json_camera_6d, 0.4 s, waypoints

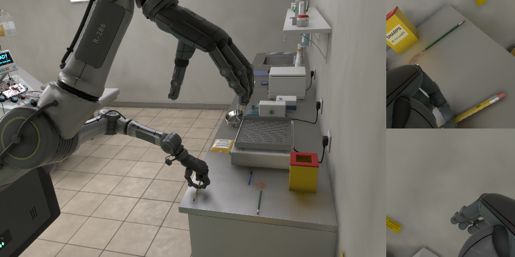R 29 -66 601, 7 92 40, 96 5 -28, 114, tips 18 -13 147, 25 124 148, 5 125 149, -15 125 145, -33 123 122. L 25 272 1465, 7 92 40, -97 -2 23, 0, tips 21 -46 128, 22 -64 130, 8 -54 74, -12 -51 67, -26 -50 61. Camera 1747, -7 -92 -40
{"right": {"position": [0.029, -0.066, 0.601], "rotation": [0.274, -0.399, 0.875, 0.959, 0.047, -0.278], "gripper": 0.114, "thumb": [0.018, -0.013, 0.147], "index": [0.025, 0.124, 0.148], "middle": [0.005, 0.125, 0.149], "ring": [-0.015, 0.125, 0.145], "little": [-0.033, 0.123, 0.122]}, "left": {"position": [0.025, 0.272, 1.465], "rotation": [-0.219, 0.402, -0.889, -0.973, -0.022, 0.230], "gripper": 0.000, "thumb": [0.021, -0.046, 0.128], "index": [0.022, -0.064, 0.130], "middle": [0.008, -0.054, 0.074], "ring": [-0.012, -0.051, 0.067], "little": [-0.026, -0.050, 0.061]}}

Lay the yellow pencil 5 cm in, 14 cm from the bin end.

{"right": {"position": [0.028, -0.067, 0.600], "rotation": [0.274, -0.400, 0.875, 0.959, 0.046, -0.279], "gripper": 0.114, "thumb": [0.018, -0.013, 0.147], "index": [0.025, 0.124, 0.148], "middle": [0.005, 0.125, 0.149], "ring": [-0.015, 0.125, 0.145], "little": [-0.033, 0.123, 0.122]}, "left": {"position": [0.025, 0.278, 1.468], "rotation": [-0.230, 0.402, -0.886, -0.970, -0.024, 0.241], "gripper": 0.000, "thumb": [0.021, -0.045, 0.128], "index": [0.022, -0.065, 0.130], "middle": [0.008, -0.053, 0.075], "ring": [-0.012, -0.051, 0.067], "little": [-0.025, -0.049, 0.062]}}
